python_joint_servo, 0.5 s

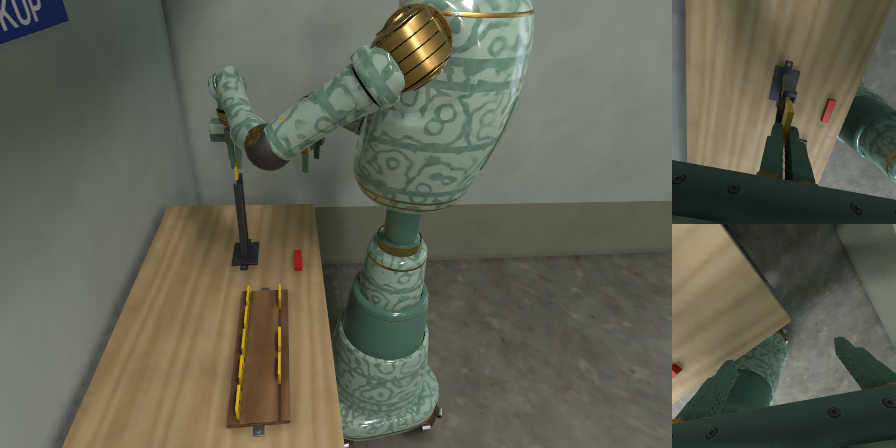R joints 7 -2 12 92 135 121 127, 374 -293 946, 0 0 -100, 0 -100 0, 110. L joints 49 9 -54 78 88 -127 28, 468 62 1085, 0 -1 -100, -92 -39 0, 5. Torso joints 569. Base. Camera -42 914 1574, 20 -79 -58, -96 -28 5
right.servo_j([0.131, -0.037, 0.203, 1.598, 2.358, 2.111, 2.213])
right.gripper.move(0.110)
left.servo_j([0.848, 0.164, -0.938, 1.370, 1.536, -2.220, 0.491])
left.gripper.move(0.005)
torso.move(0.569)
base.move(0.000, 0.000, 0.000)

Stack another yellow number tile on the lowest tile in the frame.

right.servo_j([0.131, -0.037, 0.203, 1.597, 2.359, 2.111, 2.212])
left.servo_j([0.806, 0.149, -0.946, 1.300, 1.419, -2.099, 0.382])
left.gripper.move(0.000)
